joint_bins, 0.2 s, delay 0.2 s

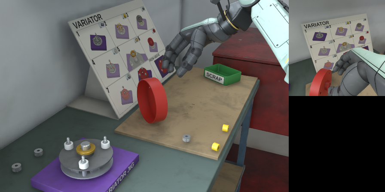R joints 51 20 91 38 -83 5, 574 -332 955, 30 54 -79, 80 -59 -10, 45, tips 19 24 148, 30 88 150, 9 88 150, -13 49 79. Torso joints 706. Camera 238 451 1278, 44 -79 -43, -88 -48 0

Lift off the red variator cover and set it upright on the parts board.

135 130 105 151 135 124 99 128 128 128 128 128 128 128 128 128 128 128 128 128
